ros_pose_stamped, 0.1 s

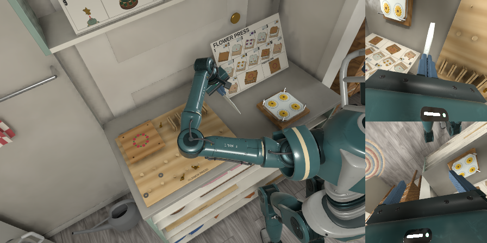R 287 -205 322, 0 0 -100, 0 100 0, 110. L 432 342 193, 15 -38 -91, -32 86 -40, 1. Base. Camera -301 538 980, 62 0 -79, -15 -98 -12
right_pose: {position: {x: 0.2866, y: -0.2052, z: 0.3215}, orientation: {x: 0.000, y: -1.000, z: 0.000, w: 0.000}}
right_gripper: {position: 0.1100}
left_pose: {position: {x: 0.4317, y: 0.3424, z: 0.1929}, orientation: {x: -0.176, y: 0.962, z: -0.203, w: 0.042}}
left_gripper: {position: 0.0007}
base: {forward: 0.0000, left: 0.0000, turn_left: 0.000}

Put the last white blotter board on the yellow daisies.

right_pose: {position: {x: 0.2864, y: -0.2053, z: 0.3215}, orientation: {x: 0.000, y: -1.000, z: 0.000, w: 0.000}}
left_pose: {position: {x: 0.4030, y: 0.2853, z: 0.1882}, orientation: {x: -0.172, y: 0.938, z: -0.295, w: 0.057}}
left_gripper: {position: 0.0005}
base: {forward: -0.0001, left: 0.0001, turn_left: 0.000}
